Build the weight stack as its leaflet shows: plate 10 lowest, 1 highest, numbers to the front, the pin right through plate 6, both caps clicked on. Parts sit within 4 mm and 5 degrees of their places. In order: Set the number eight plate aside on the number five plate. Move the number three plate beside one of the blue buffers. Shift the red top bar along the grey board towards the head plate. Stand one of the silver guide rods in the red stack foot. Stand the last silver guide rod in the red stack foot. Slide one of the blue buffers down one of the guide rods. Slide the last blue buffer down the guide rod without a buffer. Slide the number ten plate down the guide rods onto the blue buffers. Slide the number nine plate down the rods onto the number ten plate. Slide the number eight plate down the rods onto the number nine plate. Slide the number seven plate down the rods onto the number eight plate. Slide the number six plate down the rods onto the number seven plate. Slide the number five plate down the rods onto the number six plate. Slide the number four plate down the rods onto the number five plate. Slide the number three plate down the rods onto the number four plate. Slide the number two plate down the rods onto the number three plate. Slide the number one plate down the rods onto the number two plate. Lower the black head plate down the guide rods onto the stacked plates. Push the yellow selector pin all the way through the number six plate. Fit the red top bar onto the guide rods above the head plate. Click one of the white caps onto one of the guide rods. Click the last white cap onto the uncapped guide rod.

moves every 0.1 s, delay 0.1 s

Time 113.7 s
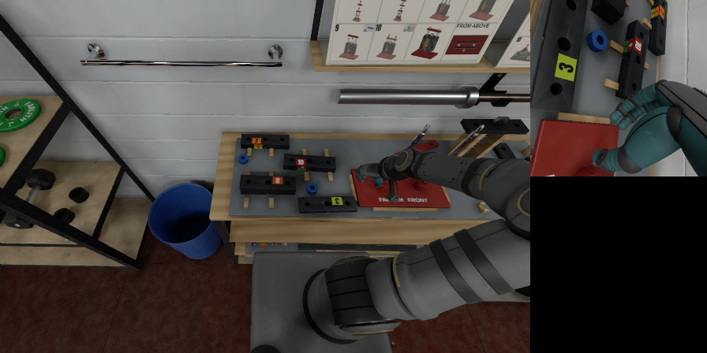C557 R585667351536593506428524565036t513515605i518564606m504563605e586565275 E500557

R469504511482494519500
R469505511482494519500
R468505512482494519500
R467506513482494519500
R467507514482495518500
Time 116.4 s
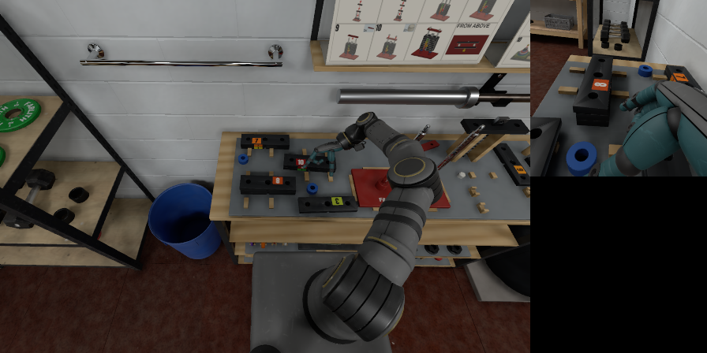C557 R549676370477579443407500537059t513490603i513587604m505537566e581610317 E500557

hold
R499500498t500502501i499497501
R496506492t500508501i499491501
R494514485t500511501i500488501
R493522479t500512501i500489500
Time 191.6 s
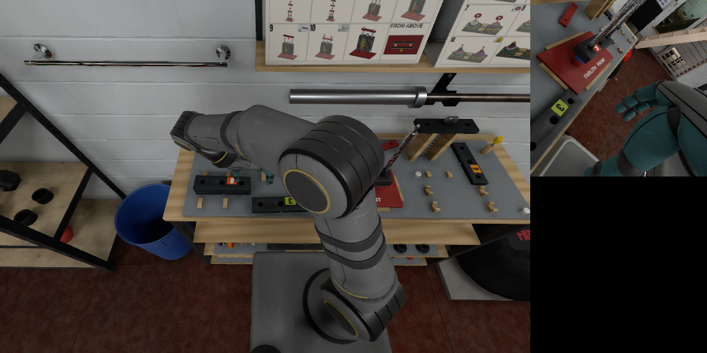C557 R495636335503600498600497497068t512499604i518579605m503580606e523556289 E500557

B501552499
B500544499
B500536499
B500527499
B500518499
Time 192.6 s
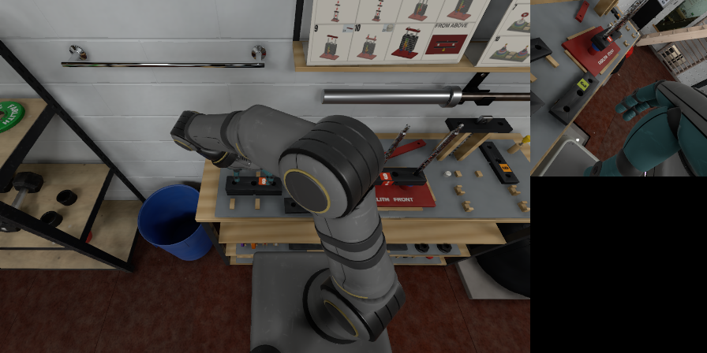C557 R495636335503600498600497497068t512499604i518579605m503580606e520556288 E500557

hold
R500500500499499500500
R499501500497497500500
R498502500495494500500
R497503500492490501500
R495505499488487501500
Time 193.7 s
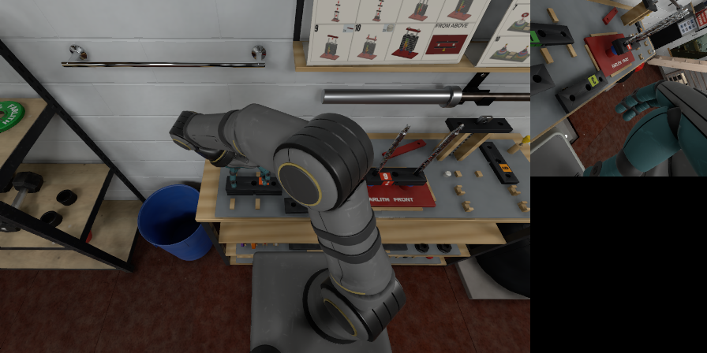C557 R492639334505597476597501523068t512499604i518579605m503580606e519558292 E500557

R491511497470467505500
R491511498468465506500
R492511498466462507500
R493511498464460508500
R495511499462458510500
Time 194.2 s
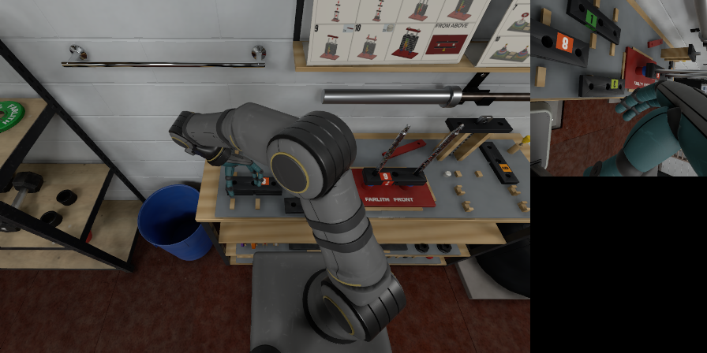C557 R489643332517581445578523558068t512499604i518579605m503580606e517563298 E500557

R496510500460456512500
R498510502459454514500
R499510503459453516500
R501510506459452518500
R502510508459451520500
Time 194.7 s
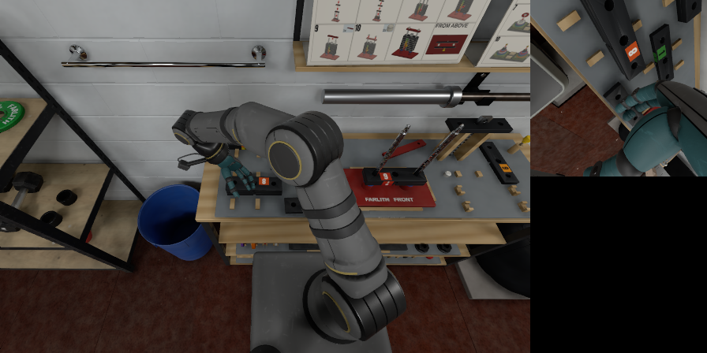C557 R488647332547551428531567567068t512499604i518579605m503580606e517570306 E500557

R503510511459450522500
R505511513459450524500
R506513516461450526500
R507514518462451528500
R507516519464452530500
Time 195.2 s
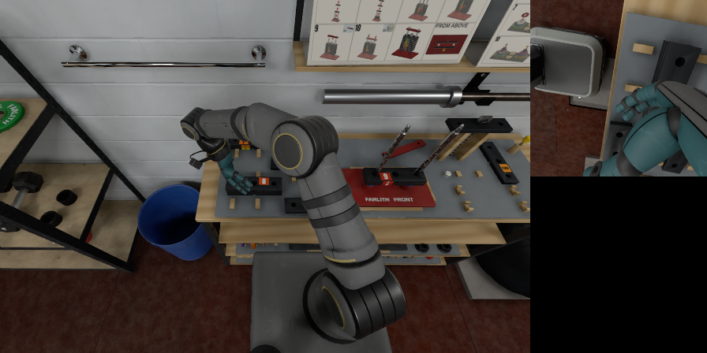C557 R490651337579533448474594522068t512499604i518579605m503580606e519579315 E500557

R507517520466453531500
R506518521469454532500
R506519522472455534500
R505520522474457535500
R505520521477459535500
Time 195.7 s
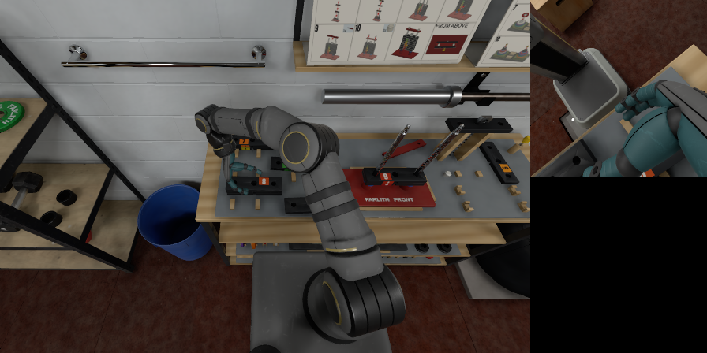C557 R492657345585549479447575461068t512499604i518579605m503580606e524589322 E500557

R505520520480461534500
R504520518482464534500
R503519517485466533500
R503518515487469532500
R502516514489472530500
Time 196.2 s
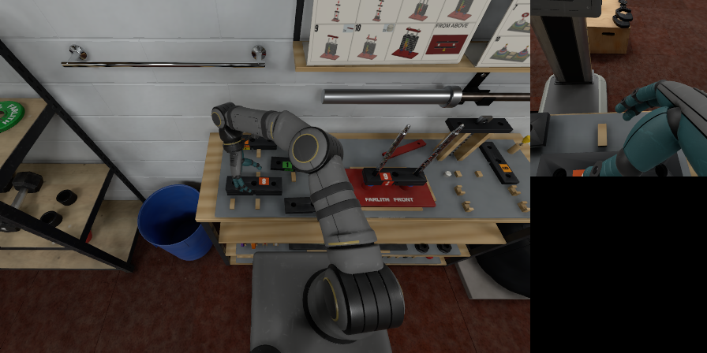C557 R493667355555583500458528414068t512499604i518579605m503580606e529598326 E500557

R502514513491475528500
R502513511493477526500
R502511509495480523500
R502509508496483520500
R501508506497486517500
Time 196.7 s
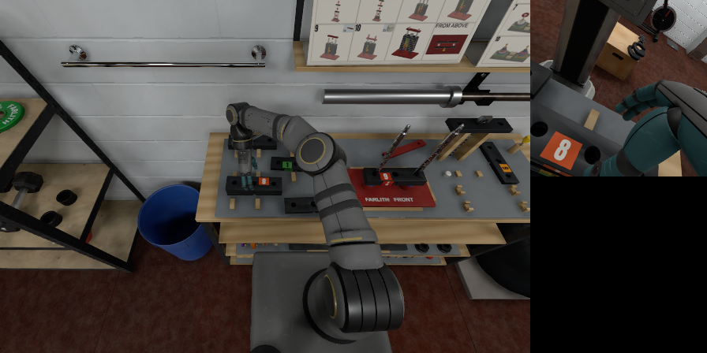C557 R493674360520598502484505401068t512499604i518579605m503580606e533605328 E500557

R501506505498489514500
R501504503498492510500
R501502502499495507500
hold
hold
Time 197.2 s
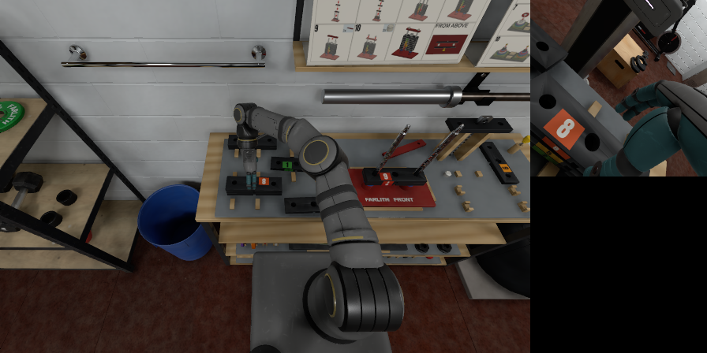C557 R493676362502600500499500400068t512499604i518579605m503580606e535608329 E500557

hold
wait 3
R499499499
hold
hold
hold
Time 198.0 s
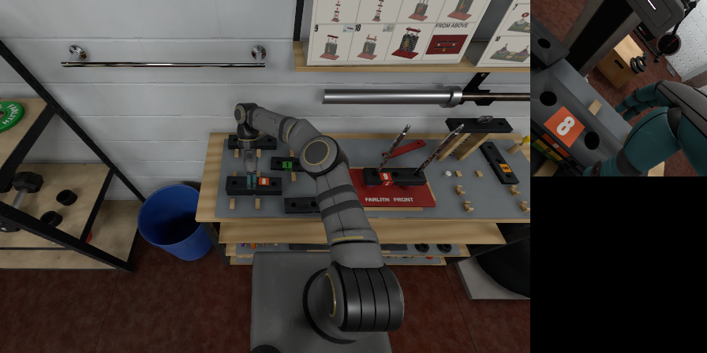C557 R492676362500600500500500400068t512499604i518579605m503580606e535608329 E500557

R500507498
R500515497501501500500
R500522497501502500500
R500524498
R500522499
R500519499
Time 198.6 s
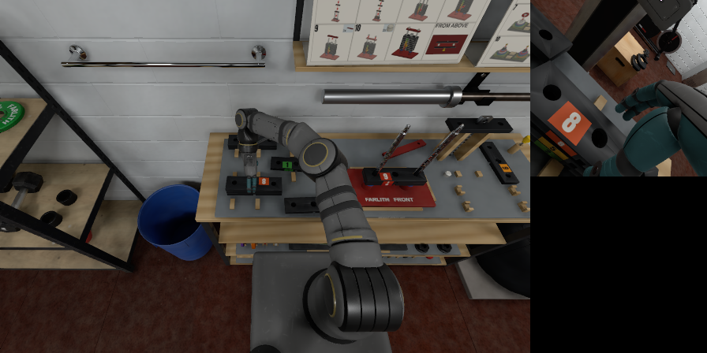C557 R492682361500600501498501400068t512499604i518579605m503580606e535610329 E500557

R500512499
hold
hold
hold
hold
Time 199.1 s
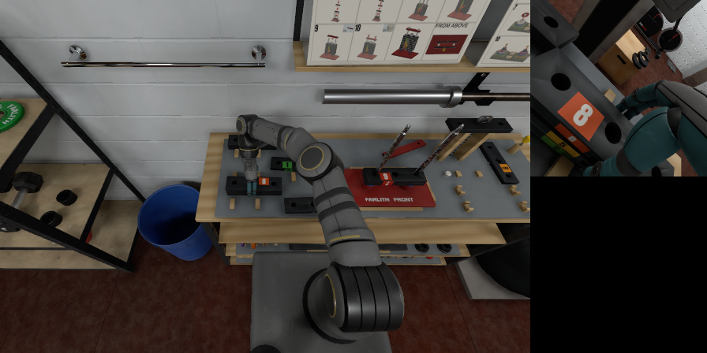C557 R492687361500600501498501400068t512499604i518579605m503580606e534613329 E500557

Rt501506500i500494500m500495500
Rt501512500i500488500m500489500
Rt500512500i500488500m500488500
Rt500512500i500488500m500488500
Rt500506500i500496500m501498499
Rt501523497i500487498m501494498
Rt502538490i500477495m501489496
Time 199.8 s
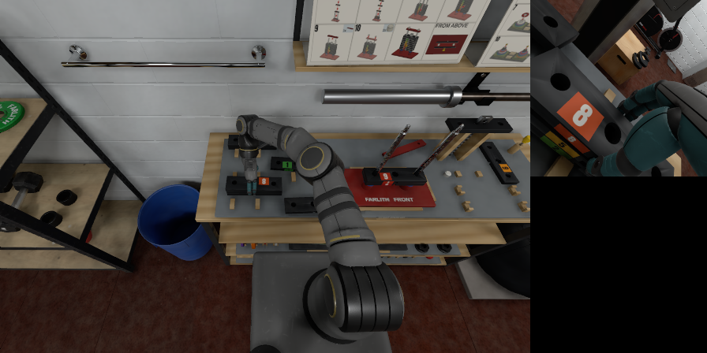C557 R492687361500600501498501400051t513506605i517569605m503570606e534613329 E500557

Rt503543488i500474494m500486497
Rt502543486i500472493m500483496
Rm500482496
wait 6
R500497499
hold
hold
R500492499
R500488499
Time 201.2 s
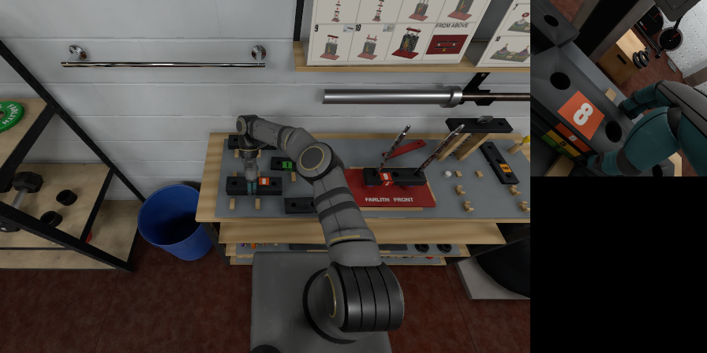C557 R492687361500600501498501400047t514509605i517567605m504571605e534613329 E500557

R500481499
R501475499500501500500
R504467498500505500500
R509456498500510500500
R514448497500516499500
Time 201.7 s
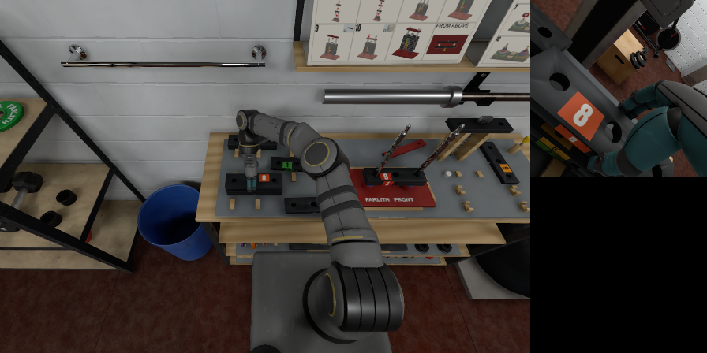C557 R492682361500600501497501400047t513509605i518567605m504571605e536609328 E500557

R519443496500520499500
R522443496500524499500
R524443496500525499500
R524446496500526499500
R524448496500527499500
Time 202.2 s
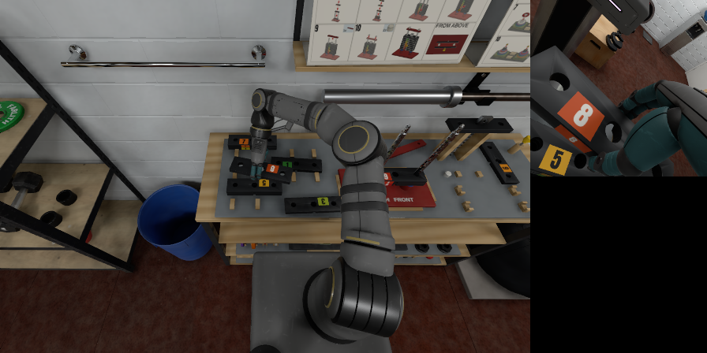C557 R500661360501600501468502405047t513509605i518567605m504571605e549595326 E500557

R524451496500527499500
R524452497500527499500
R525454498500526499500
R524456498500526499500
R525458498500526499500
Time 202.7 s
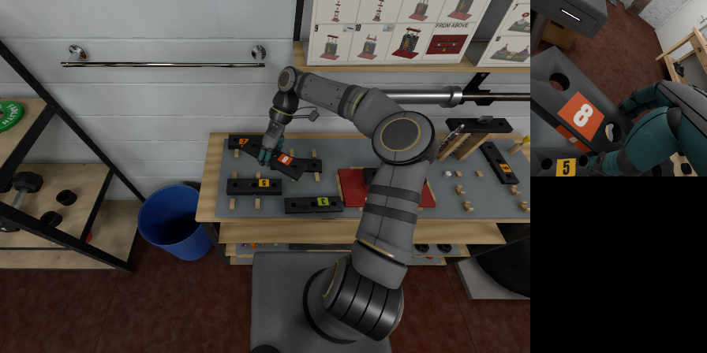C557 R509643360503600501436503423047t513509605i518567605m504571605e562581317 E500557

R525460498500527499500
R525461499500527499500
R526462499500526499500
R527464500501526499500
R528465500501526499500
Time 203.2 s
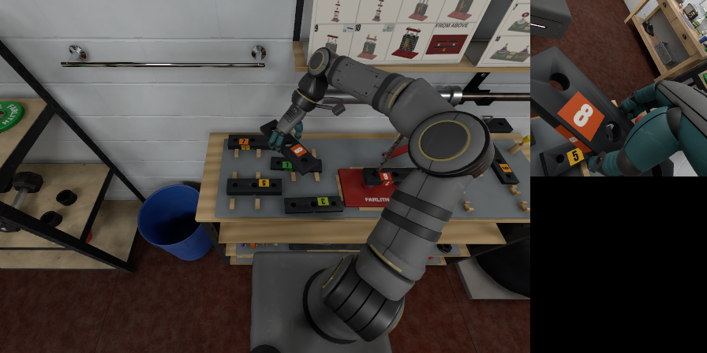C557 R519629360504600500413504450047t513509605i518567605m504571605e569570306 E500557

R529467501501526499500
R529468501501526500500
R531471502501526500500
R532473502501527500500
R533475503501527499500
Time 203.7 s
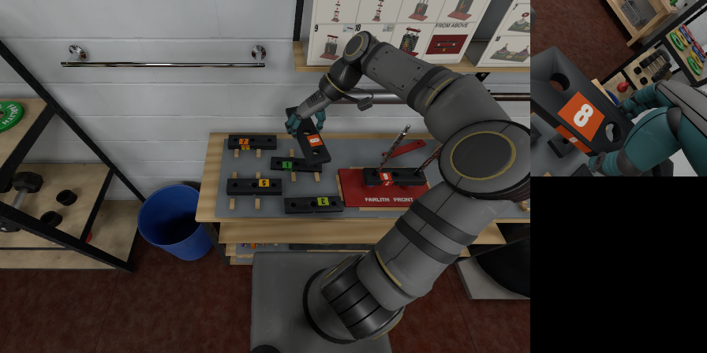C557 R531619361505600500401505484047t513509605i518567605m504571605e571562293 E500557

R534476503501527499500
R535478504501526500500
R536480504501526500500
R536482505501526500500
R537484505501526500500
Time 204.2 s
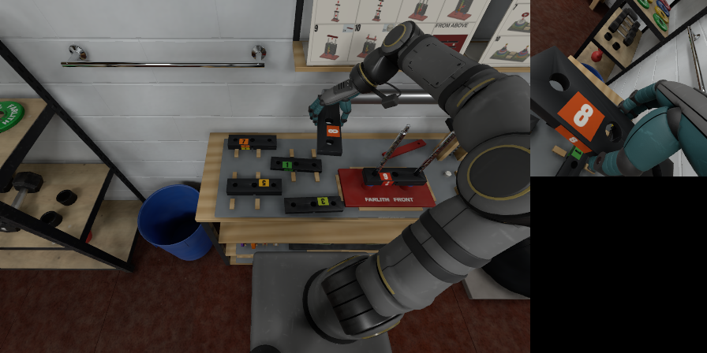C557 R544611363505600500402505520047t513509605i518567605m504571605e570556283 E500557

R537485505502527501500i500474493m499483497
R538487505502527501500
R539488505502527501500
R539489505501526500500
R540490505501526500500
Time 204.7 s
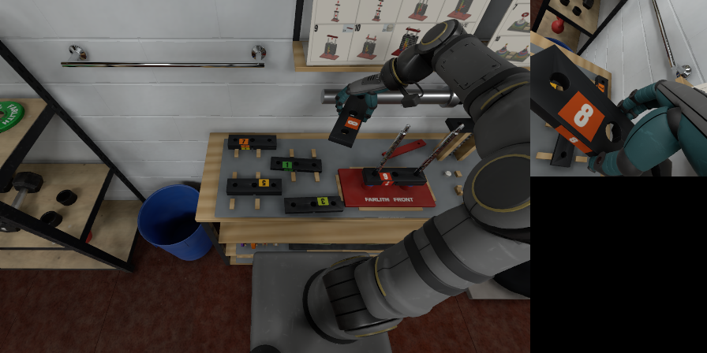C557 R559608365504600500415503553047t513509605i519567605m504571605e567553277 E500557

R540490504501526501500
R542491504501527501500
R543491503501527501500
R544491503501526501500
R545491502501526501500
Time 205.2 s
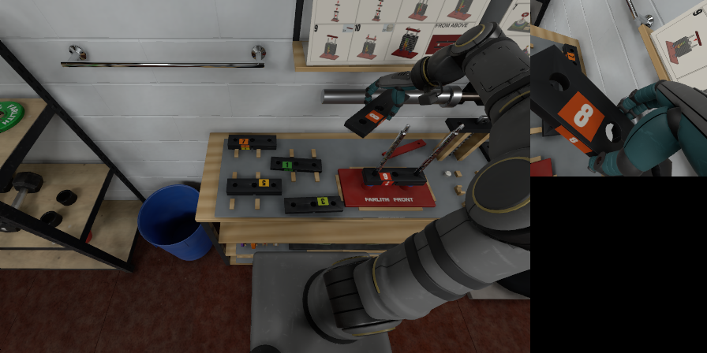C557 R575606367502600500439502580047t513509605i519567605m504571605e566552275 E500557

R546490501501526501500
R548489500500526501500
R550487498500527501500
R552487497500526501500t504542485m499482496
R551487495501525500500
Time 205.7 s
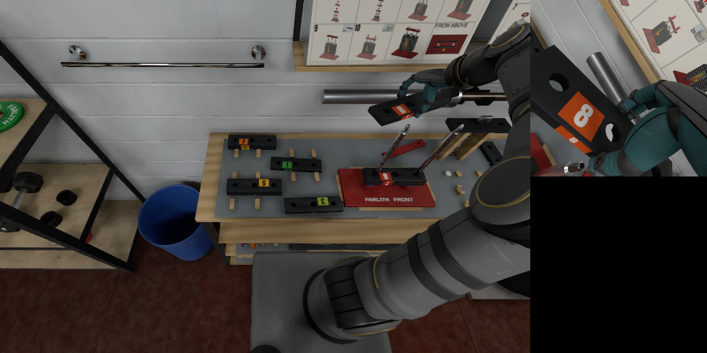C557 R594603368500600500471500596047t513509605i519567605m504571605e567553275 E500557

R549489494501522500500
R541492493501518500500
R533495493500514500500e511505500
R521496495500509500500
hold
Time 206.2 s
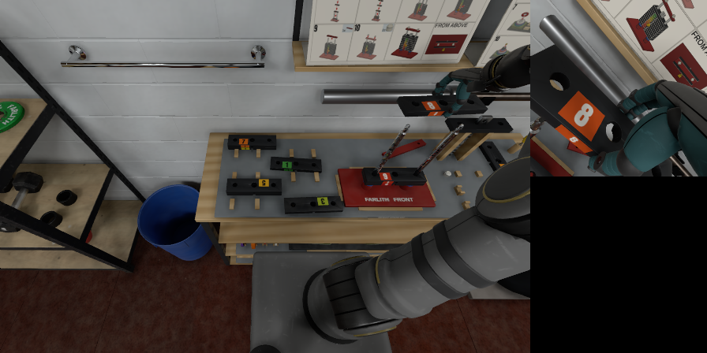C557 R611602366500600500497500600047t513509604i519567605m504571605e570555275 E500557

hold
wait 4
R497496498
hold
hold
hold
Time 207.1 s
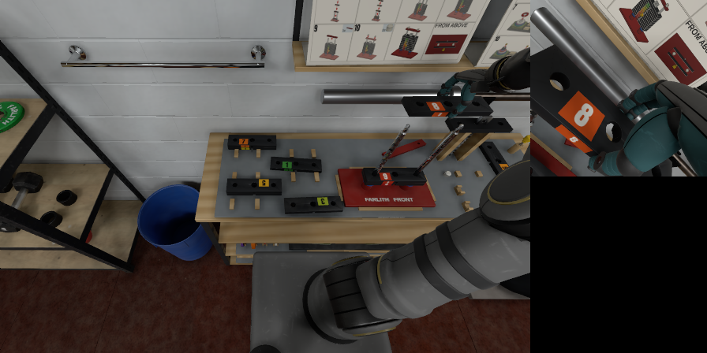C557 R613602366500600500500500600047t513509604i519567605m504571605e572555275 E500557

Rt505542486
hold
hold
R499503495500502499500
R499512491500504497500
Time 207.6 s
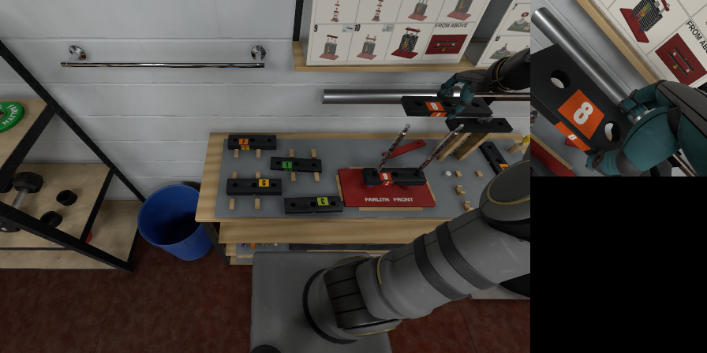C557 R613602366500600500500500600047t516509605i519567605m504570605e571555275 E500557

R500518489499504497500
R499520490499504497500
R499519494
R499521496
R499525498t500542485i498478494
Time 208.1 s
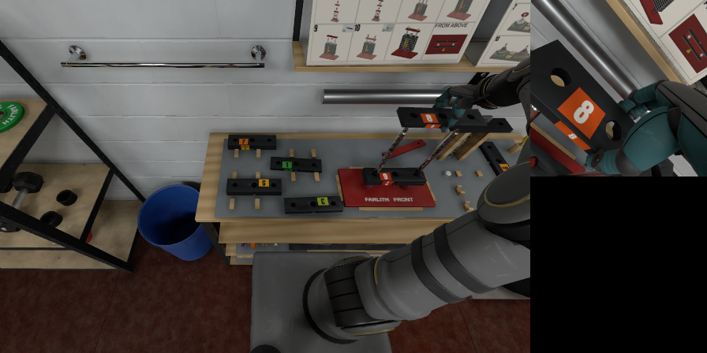C557 R614611363503600499505501600046t517509605i519564605m503571605e569554273 E500557

R499529499
R498530499
R498527499
R498517498
hold
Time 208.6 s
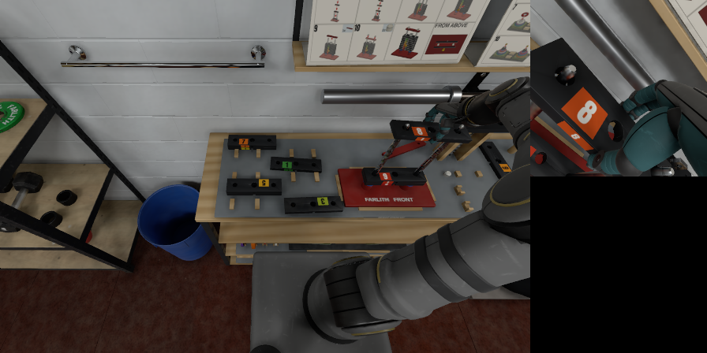C557 R614623363503600499505501600045t516510604i517564604m502571606e571555274 E500557

hold
R499496499t500541486
hold
hold
hold
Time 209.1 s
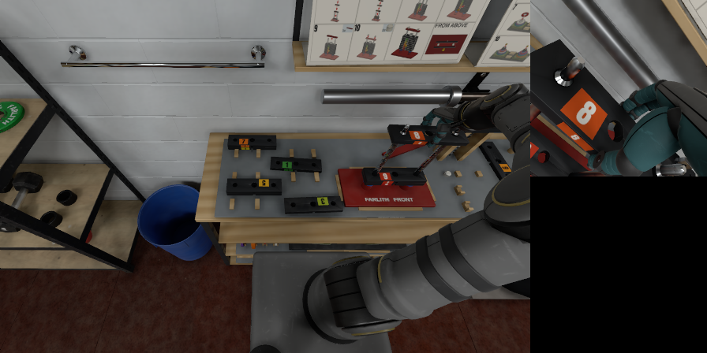C557 R614625363503600499505501600045t515510604i517564604m502571606e572555274 E500557

hold
hold
R499494499
Rt500541486m502481496
hold
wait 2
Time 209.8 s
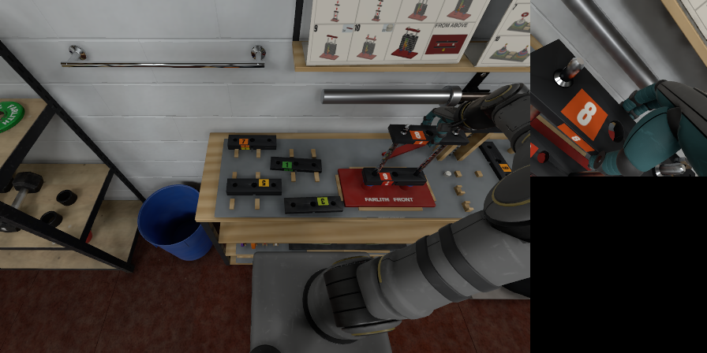C557 R614625363503600499505501600045t513510604i518564605m503572606e572555274 E500557

hold
R498499499499501498500
R498502500498501497500
R497507500498502496500
R497511500498501496500
R498520499498501497500
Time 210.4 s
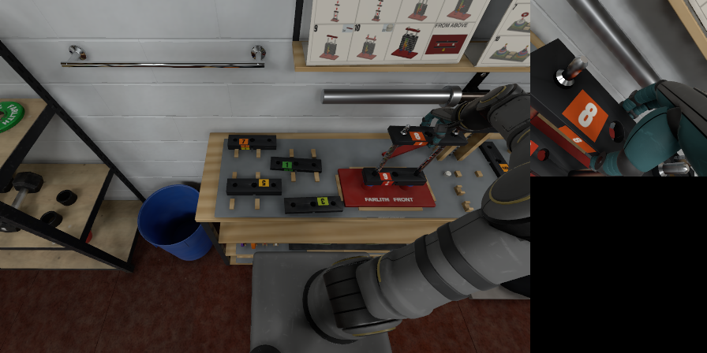C557 R614626363505600498506502600045t513510604i518564605m503572606e572555275 E500557

R498529499
R499542499
R498552499
R498560499
R498563499
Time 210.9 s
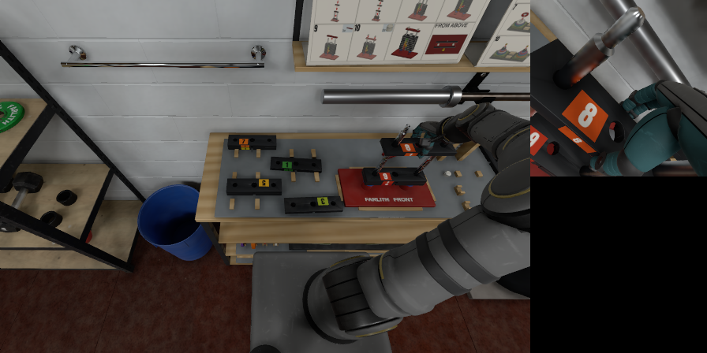C557 R614638363508600495507504600045t512510604i518564605m503572606e576558278 E500557

R498559499
R498551499
R498539498
R498529499
R498520499
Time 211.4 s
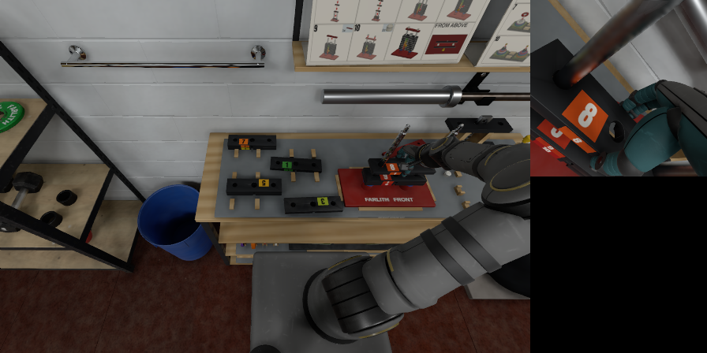C557 R613664363508600495507504600045t512510604i518564605m503572606e585567283 E500557

R499515499
R499508499
Rt503540486m500479495
hold
hold
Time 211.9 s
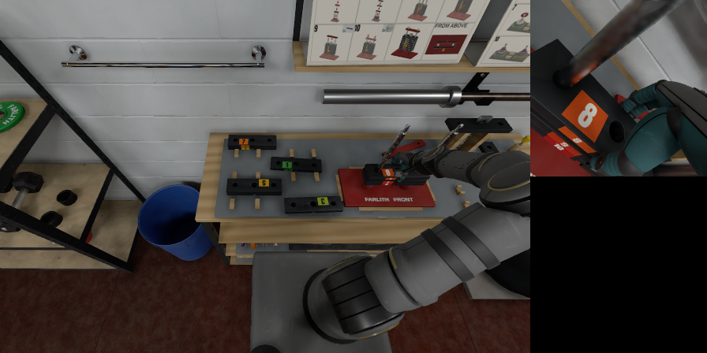C557 R614670364508600496507503600045t512510604i518564604m503572606e588570285 E500557

R499499498
R499497498
hold
hold
hold
R499500498t501522496i500489499m501489498
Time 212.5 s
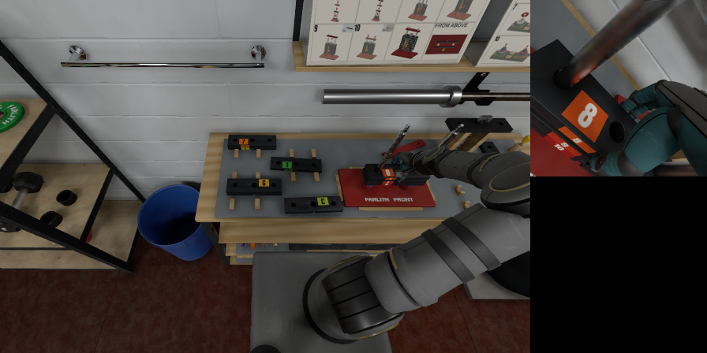C557 R613670363508600496507503600045t512510604i518564604m503572606e588570284 E500557

Rt500499500i500499500m500499500
Ri500501500m500501500
R499500499t500499500i500501500m500502500
Ri500502500m500502500
Rt501500500i500503501m500502500
Rt501493500i500511501m500508500
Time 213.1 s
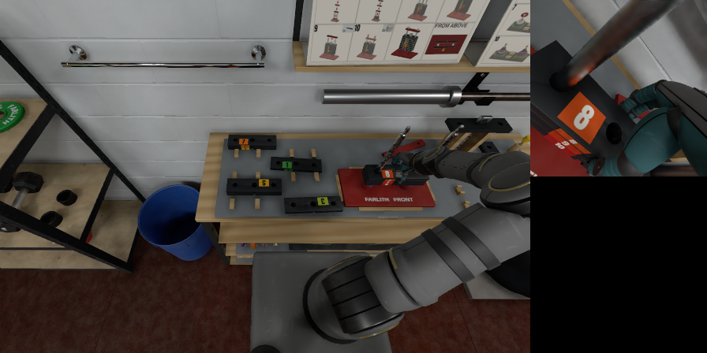C557 R614670363508600496507504600052t512506604i518565604m503575606e588570285 E500557

Rt501489500i500517501m500511500
Rt500492500i500519500m501507499
Rt500498500i500510499m501501499
Ri500500501m501497499
Ri500496501m500496500
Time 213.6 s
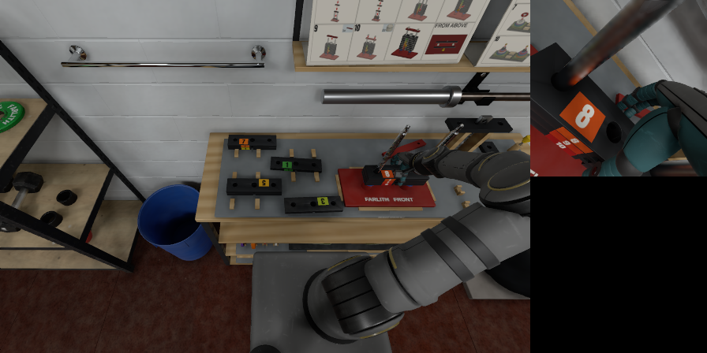C557 R613670363508600495507504600074t513497604i518584604m503583605e588570285 E500557

hold
Rt500501500
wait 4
R500500500
hold
hold
hold
R499490499
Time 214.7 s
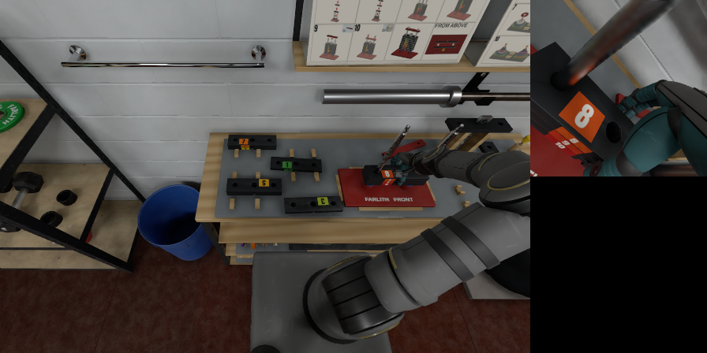C557 R614671363508600495507504600068t513499604i518580606m503580605e588570285 E500557

R499482496
R499477489
R499478480
R499483470
R499487463
